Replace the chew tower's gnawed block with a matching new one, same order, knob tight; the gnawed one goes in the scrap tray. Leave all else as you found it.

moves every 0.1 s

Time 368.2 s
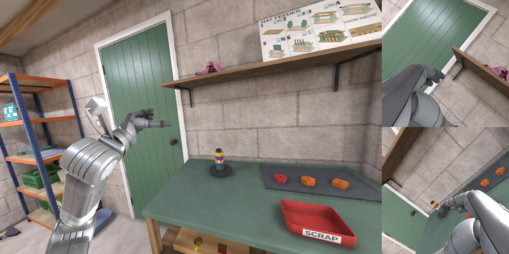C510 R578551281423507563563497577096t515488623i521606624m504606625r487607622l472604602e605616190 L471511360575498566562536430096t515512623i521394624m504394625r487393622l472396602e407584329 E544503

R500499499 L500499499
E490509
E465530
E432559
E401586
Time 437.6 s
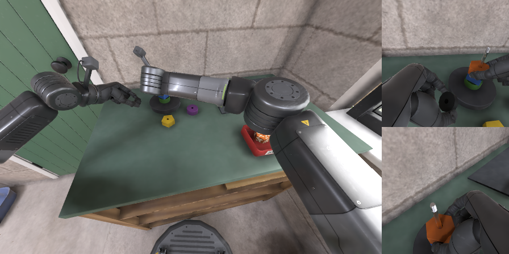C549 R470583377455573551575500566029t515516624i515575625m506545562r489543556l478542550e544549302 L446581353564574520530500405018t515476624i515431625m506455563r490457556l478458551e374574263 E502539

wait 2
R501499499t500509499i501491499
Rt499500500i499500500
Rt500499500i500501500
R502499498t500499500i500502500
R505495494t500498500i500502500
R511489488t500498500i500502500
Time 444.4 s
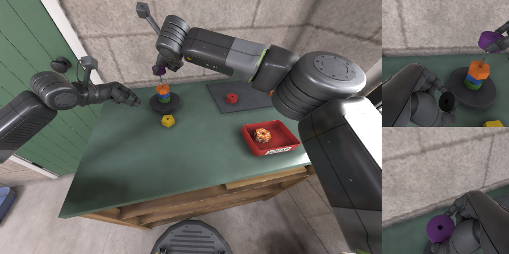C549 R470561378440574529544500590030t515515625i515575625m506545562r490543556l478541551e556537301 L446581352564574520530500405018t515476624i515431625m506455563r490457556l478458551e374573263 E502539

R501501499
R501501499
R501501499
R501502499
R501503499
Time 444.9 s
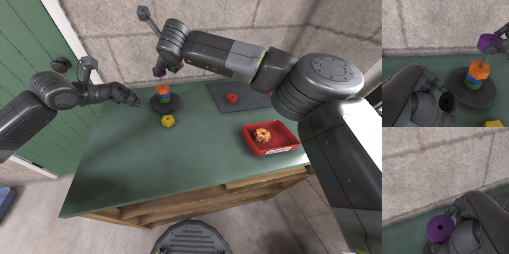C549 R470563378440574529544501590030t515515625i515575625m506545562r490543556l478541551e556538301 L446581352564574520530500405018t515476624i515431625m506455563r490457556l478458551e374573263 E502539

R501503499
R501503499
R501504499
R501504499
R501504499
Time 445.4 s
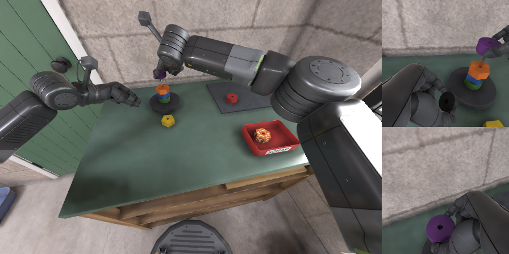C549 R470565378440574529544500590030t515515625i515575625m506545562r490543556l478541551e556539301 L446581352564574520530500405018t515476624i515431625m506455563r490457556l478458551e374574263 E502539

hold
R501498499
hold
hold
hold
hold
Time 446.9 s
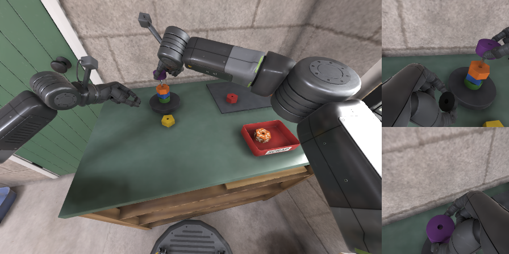C549 R470566378440574529544500590030t515515625i515575625m506545562r490543556l478541551e557539301 L446581352564574520530500405018t515476624i515431625m506455563r490457556l478458551e374573263 E502539

hold
hold
R501499498
hold
R501499499
R501501499
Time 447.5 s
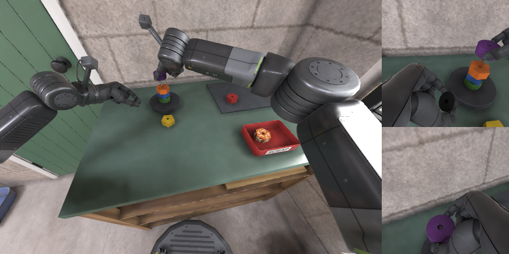C549 R470567378440574529544500590030t515515625i515575625m506545562r490543556l478541551e557539301 L446581352564574520530500405018t515476624i515431625m506455563r490457556l478458551e374573263 E502539

R501507499
R501514499
R501520498
R501520498
R501515498
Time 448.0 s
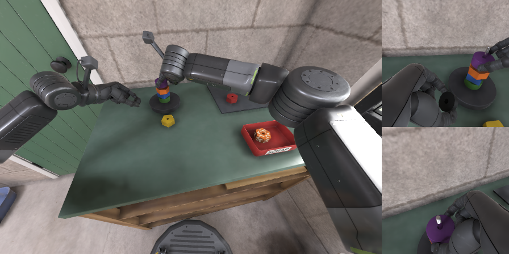C549 R470576377440574529544500590030t515515625i515575626m506545562r490543556l478541551e557544302 L446581352564574520530500405018t515476624i515431625m506455563r490457556l478458551e374573263 E502539

R501508499
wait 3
Rt500517497i501484497
Rt500507499i500493499
Rt500499500i500501500 Lt499489498
R502499498t500499500
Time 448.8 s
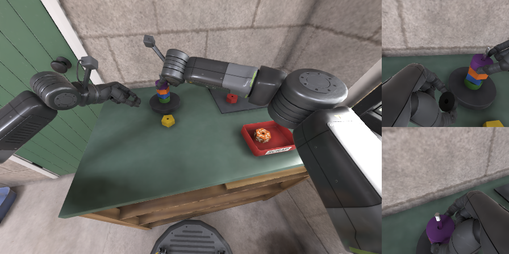C549 R470577378440574529544500590032t515514624i515576626m506545562r490543556l478541551e558545302 L446581352564574520530500405018t515476624i515431625m506455563r490457556l478458551e374573263 E502539

R507495496t500499500i500502500
R514489492t500498500i500502500
R525482487t500496500i500505500m500500501
R531481480500499500500t500493500i500509500m500499505r500499502l501498503
R527493470500495500500t500495500m500499506r500498506l501498505
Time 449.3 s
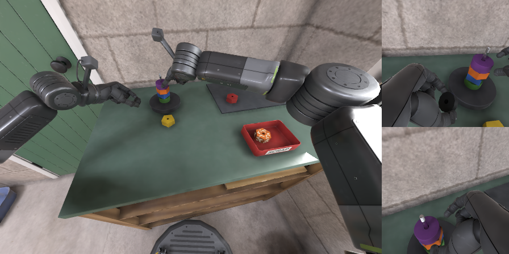C549 R479572372440574529544500590039t515509625i515582626m506545564r490543556l478541551e569541301 L446581352564574520530500405018t514476624i515431625m506455563r490457556l478458551e374573263 E502539

R518509460500491499500t500498500m500500506r500498504l500499504
R510521455500489499500m500500506r500499506l500500502 Lt501489498i501511498
R505526455500488500500m500499505r500499505l500500502
R503527457499488500500m500499504
R503522463499490500500l500500502
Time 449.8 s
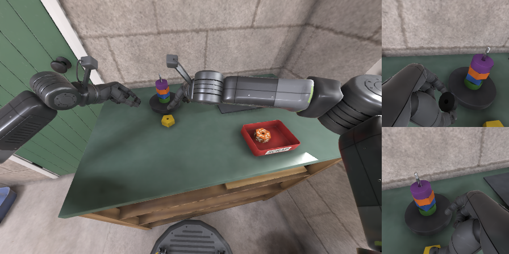C549 R484582350436575517526500597043t515507625i515586626m506543573r490540565l478539557e585546297 L446581352564574520530500405018t514476624i515431625m506455563r490457556l478458551e374573263 E502539

R503516472500492499500r500500501l500500502
R502510482500495500500
R501505490500497500500
Rl501500501
hold
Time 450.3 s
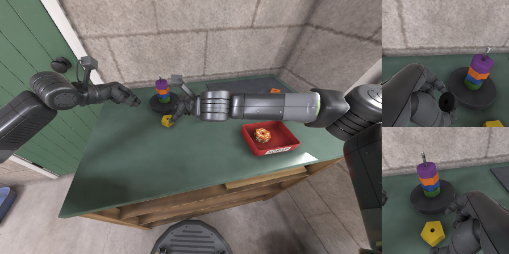C549 R485587341435575512518500598043t515507625i515586626m506543574r490540566l479539559e589550296 L446581352564574520530500405018t514476624i515431625m506455563r490457556l478458551e374573263 E502539

hold
R498505502t500502500i500498500
R495511506t500507500i501492500m500500498r500500499l500500499
R492516508t500502500i500497500m499500500r499500500l500499500
R491517508t500498500i500502500m500500501l500500501
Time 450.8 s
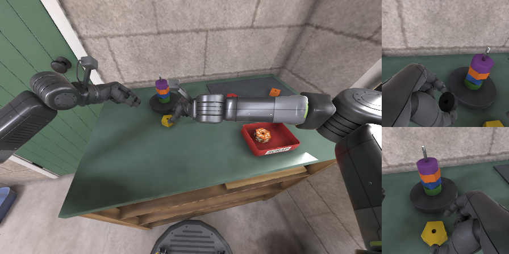C549 R482593344435575512517500598037t515511625i515582626m506543574r490540565l479539559e587552297 L446581352564574520530500405018t514476624i515431625m506455563r490457556l478458551e374573263 E502539

R490518505499500501500m500500501r500500501l500500501
R491517502i500503500
R493514501e490507503
R494511500501500500500
R497506499
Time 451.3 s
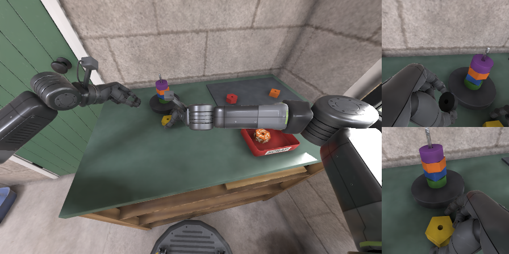C549 R477601345435575511517500598042t515508625i515586626m506543574r490540566l479539560e582558299 L446582353564574520530500405018t514476624i515431625m506455563r490457556l478458551e374574263 E502539

Lt502489497
hold
hold
Rt500504500i500496500
hold
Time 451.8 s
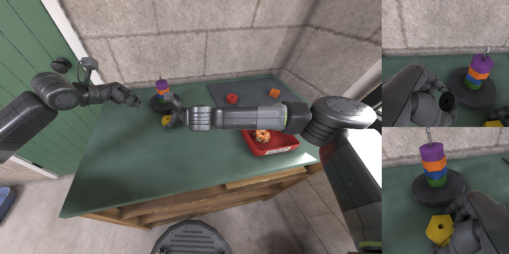C549 R477601345435575511517500598039t515509625i515584626m506543574r490540566l479539560e582558299 L446582353564574520530500405018t516476624i515431625m506455563r490457556l478458551e374574263 E502539

Rt500504500i500496500
Rt500503500i500495500
Rt500503500i500495500
Rt500503500i500495500 Lt499489498i502511497
Rt500504500i500495500
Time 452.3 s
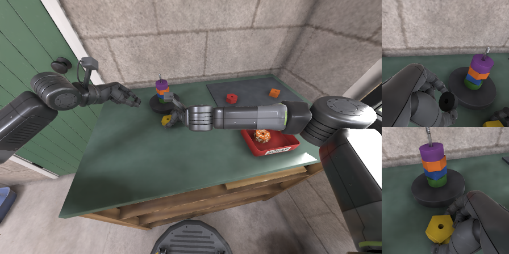C549 R477601345435575511517500598032t515514625i515577626m506543574r490540566l479539560e582558299 L446582353564574520530500405018t515476624i515431625m506455563r490457556l478458551e374574263 E502539

Rt500499500i500498500
Rt500503499i500496499m500500499r500500499l500500499
Rt500506499i500494499m500500497r500500497l500500497
Rt500508499
R501498500i500495500m500500497r500500497l501500497
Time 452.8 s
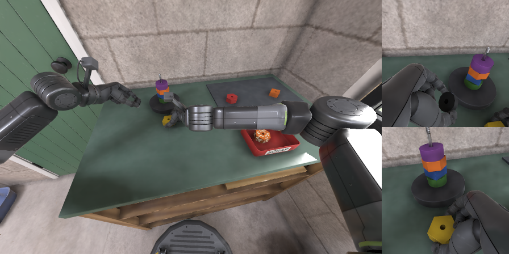C549 R477601345435575511517500598029t515515624i515575625m506543571r490540564l478539557e582558299 L446582353564574520530500405018t515476624i515431625m506455563r490457556l478458551e374574263 E502539

R501497500i501494500m500500497r500500497l501501498
R500494499i501494499m500500497r500500497l501501498
R500492499m500500497l500501498
R501489499
R501487499m500501498r500501499
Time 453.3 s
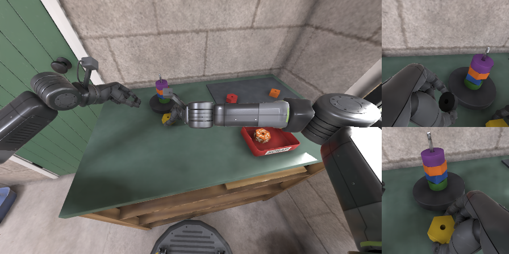C549 R477598346435575511517500598028t515516624i515574625m506544567r490540560l479540554e582556299 L446582353564574520530500405018t515476624i515431625m506455563r490457556l478458551e374574263 E502539

R501487499
R501489499
R501492499
R501494499
hold
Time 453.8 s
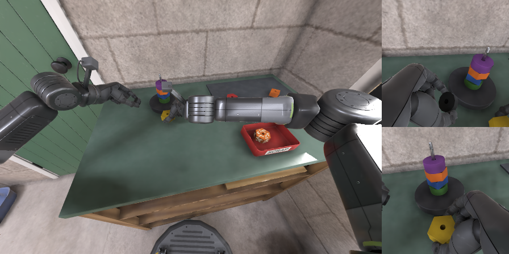C549 R477594346435575511517500598029t515516624i515574625m506545566r490541560l479540554e582554299 L446582353564574520530500405018t515476624i515431625m506455563r490457556l478458551e374574263 E502539

hold
hold
R501499499
hold
Lt501489498
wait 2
R501490499
R501480499
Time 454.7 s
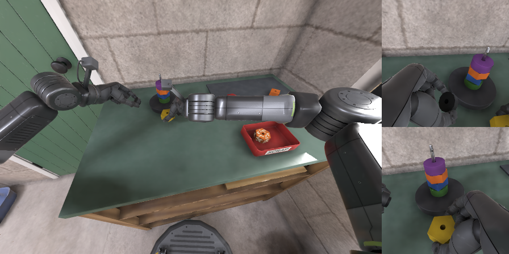C549 R477591346435575511517500598029t515516624i515574625m506545566r490541560l479540554e582553299 L446582353564574520530500405018t515476624i515431625m506455563r490457556l478458551e374574263 E502539

R500468501500499500500
R499459504500497500500
R498452509500491500500
R498451514500485500500
R497451521500482500500
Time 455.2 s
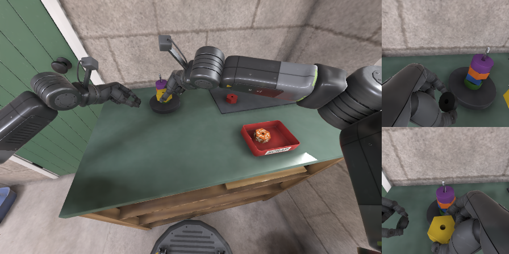C549 R476569351434575501502500600029t515516624i515574625m506545566r490541560l479540554e582542298 L446582353564574520530500405018t515476624i515431625m506455563r490457556l478458551e374574263 E502539

R494456526500482500500
R490466537500486500500
R488481545501491500500t501506500r499501499
R488493547501494500500
R491502542500496500500
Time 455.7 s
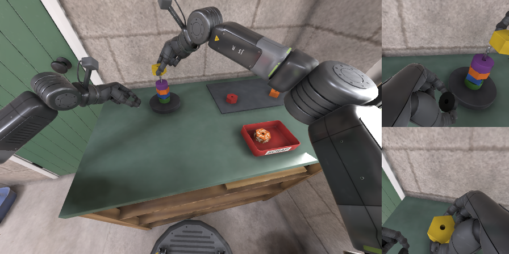C549 R470557372435575487481501598029t515516624i515574625m506545566r490542559l479541554e565541301 L446582353564574520530500405018t515476624i515431625m506455563r490457556l478458551e374574263 E502539

R494508528500498501500
R498511514
R501507505
hold
hold
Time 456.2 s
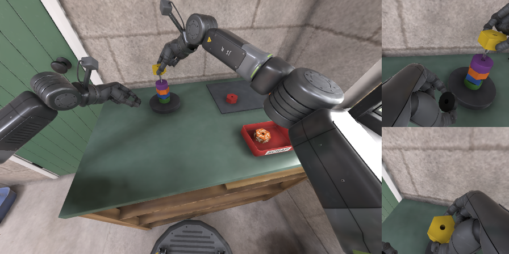C549 R469561378435575486480501598029t515516624i515574625m506545566r490542559l479541554e556544302 L446581352564574520530500405018t515476624i515431625m506455563r490457556l478458551e374574263 E502539

hold
hold
R501500499
R501501499
R500502499
R500502498
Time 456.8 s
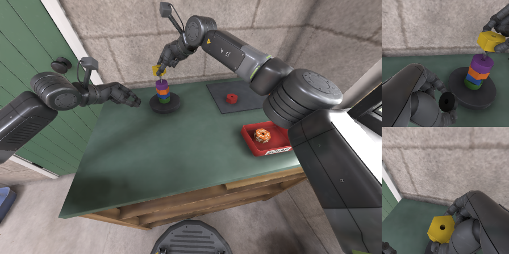C549 R468562378435575486480501598029t515516624i515574625m506545566r490542559l479541554e556545302 L446582352564574520530500405018t515476624i515431625m506455563r490457556l478458551e374574263 E502539

R501501498
R502501499
R502502499
R501502499
R501502498
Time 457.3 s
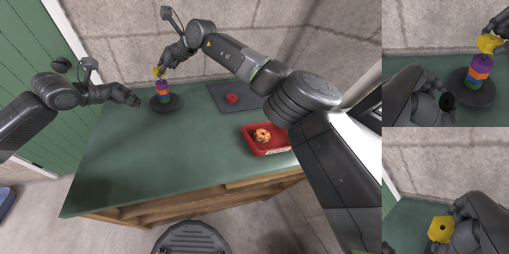C549 R469563378435575486480501598029t515516624i515574625m506545566r490542559l479541554e556546303 L446582352564574520530500405018t515476624i515431625m506455563r490457556l478458551e374574263 E502539

R501503498
R501504498
R501504498
R501504499
R502504499
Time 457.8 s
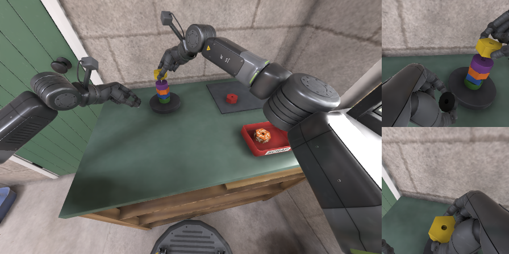C549 R468566378435575486480501598028t516516625i515574625m506545566r490542559l479541554e557547303 L446582352564574520530500405018t515476624i515431625m506455563r490457556l478458551e374574263 E502539

R502504499
R502504499
R501504499
R501504499
R501504498
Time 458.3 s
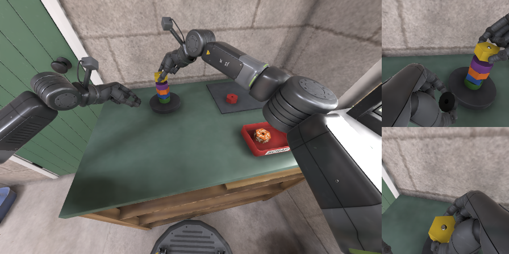C549 R468569378435575487480501598028t516516625i515574625m506545566r490542559l479541554e557548303 L446582352564574520530500405018t515476624i515431625m506455563r490457556l478458551e374574263 E502539

R502503498
R502503498 Lt502488498
R501503499
R501504499
R501503499
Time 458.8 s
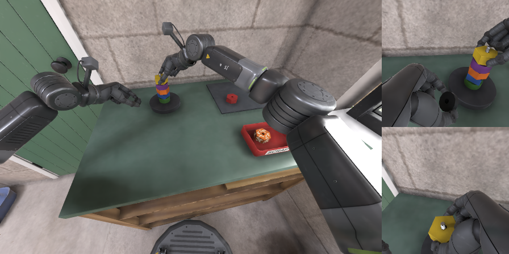C549 R468572378435575486480501598028t516516625i515574625m506545566r490542559l479541554e558550303 L446582352564574520530500405018t516476625i515431625m506455563r490457556l478458551e374574263 E502539

hold
hold
R502499499i500496500 Lt499489497
Rt500501500i500499500 L500498499
Rt500499500i500501500
Rt500498500i500501500 L502497500
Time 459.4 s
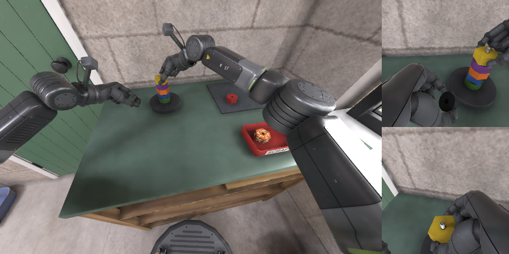C549 R469572378435575486480501598029t516515625i515575625m506545566r490542559l479541554e558550303 L446581352564574520530500405018t515476624i515431625m506455563r490457556l478458551e374573263 E502539

R501499498t500498500i500502500 L504492502499500503500
R502498498t500498500i500502500 L506484505498500506500
R508494500t500495500i500506500m500500501r500500501l500500501 L509472509497499511500
R516489502t499492500i500510500m500499504r500498503l500499502 L513464513495499514500
R527482503i500509500m500499505r500499505l501498503 L516460517494499517500
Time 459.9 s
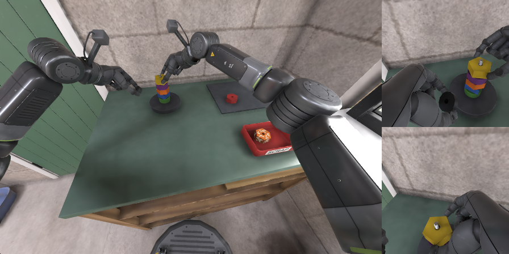C549 R473569379435575486480501598040t516508625i515584625m506544569r490540561l478540555e560550303 L450569357550585516531499405018t515476624i515431625m506455563r490457556l478458551e382569276 E502539

R536479502m500500505r500499505l501499503 L518461520494499518500
R543483491501504500500m500500504r500501503l501499502 L520468522494498519500
R546492476501507501500r500500502l500500502 L522475524494498519500
R546499466500509502500 L524481526494499519500
R543502461500510502500m500500501 L524487528494499518500
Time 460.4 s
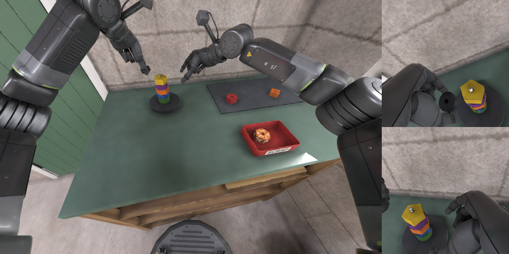C549 R495564370433574495491499600044t515506625i515587625m506544574r490540566l479539559e585547297 L459556370518598505533499406018t515476624i515431625m506455563r490457556l478458551e405551297 E502539

R541504460500511502500l500500501 L520494524495499517500
R540505461500510502500 L515499519496499515500
R537504464499509502500e542499471 L510504514498499509500
R532503468499508502500 L507508510
R523503476499506501500 L502506505
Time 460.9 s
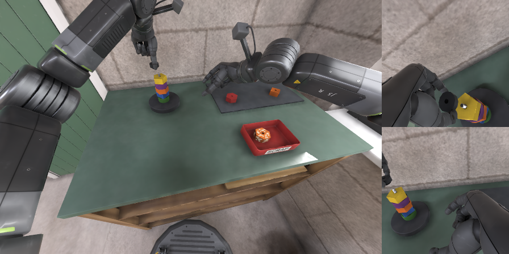C549 R515566351430571507510499600044t515506625i515587625m506544574r490540566l478539560e610546281 L465557379500600500535500406018t515476624i515431625m506455563r490457556l478458551e424543304 E502539

R514501485500504500500 L500502501501500500500
R506500492 Le499497499
hold
hold
hold
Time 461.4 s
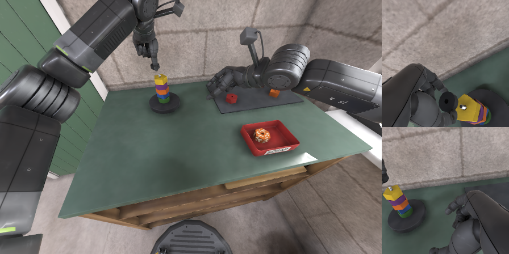C549 R518567349430571509512499599044t515506625i515587625m506544574r490540566l478539560e614546278 L465558379500600500535500406018t515476624i515431625m506455563r490457556l478458551e424543304 E502539

R500499499
hold
L499498498
L498498498
hold
L499499499
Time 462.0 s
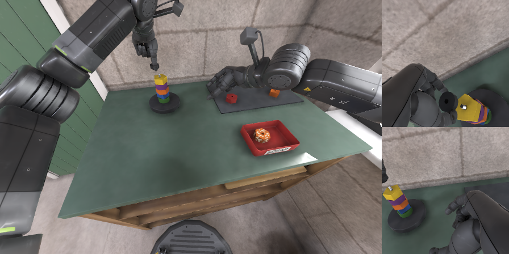C549 R518567349430571509512499599044t515506625i515587625m506544574r490540566l478539560e614546277 L464558379500600500535500406018t515476624i515431625m506455563r490457556l478458551e423543304 E502539

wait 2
L500500498
L502501498
L503502498
L504503497
L504503497
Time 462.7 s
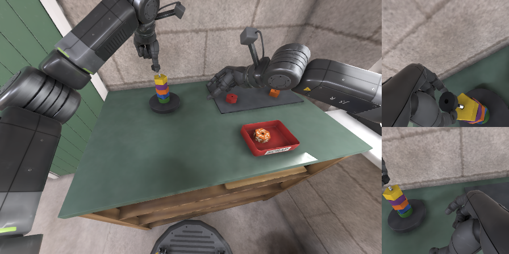C549 R518567349430571509512499599044t515506625i515587625m506544574r490540566l478539560e614546277 L466559379500600500535500406018t515476624i515431625m506455563r490457556l478458551e423544304 E502539

L503503498
L503503498
L502503497
L501503498
L500503499
